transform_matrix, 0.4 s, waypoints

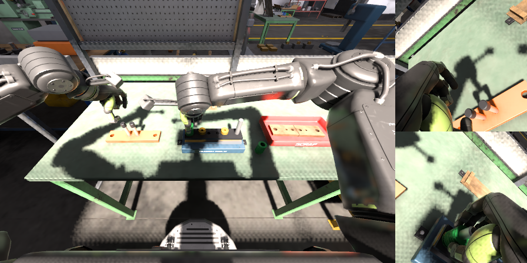R 431 35 97, -1 0 -100, 100 9 -1, 23, tips 16 28 124, 21 65 125, 4 66 125, -12 61 122, -27 64 109. L 459 269 131, 0 0 -100, -100 -2 0, 31, tips 16 -16 107, 16 -79 108, 6 -43 74, -10 -41 66, -22 -39 60. Base. Head 0 48. Camera 101 2 438, 67 0 -74, 0 -100 0
right matrix: -0.090 0.996 -0.007 0.431 0.996 0.090 -0.001 0.035 -0.001 -0.007 -1.000 0.097; gripper: 0.023; thumb: 0.016 0.028 0.124; index: 0.021 0.065 0.125; middle: 0.004 0.066 0.125; ring: -0.012 0.061 0.122; little: -0.027 0.064 0.109
left matrix: 0.017 -1.000 -0.002 0.459 -1.000 -0.017 0.003 0.269 -0.003 0.002 -1.000 0.131; gripper: 0.031; thumb: 0.016 -0.016 0.107; index: 0.016 -0.079 0.108; middle: 0.006 -0.043 0.074; ring: -0.010 -0.041 0.066; little: -0.022 -0.039 0.060
base: 0.000 0.000 0.000
head: 0.002 0.836

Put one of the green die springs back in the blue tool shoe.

right gripper: 0.033; thumb: 0.016 0.021 0.125; index: 0.021 0.072 0.125; middle: 0.004 0.073 0.125; ring: -0.012 0.069 0.122; little: -0.027 0.071 0.109
left matrix: 0.017 -1.000 -0.002 0.459 -1.000 -0.017 0.002 0.269 -0.002 0.002 -1.000 0.131; thumb: 0.016 -0.015 0.108; index: 0.016 -0.080 0.108
head: 0.001 0.834
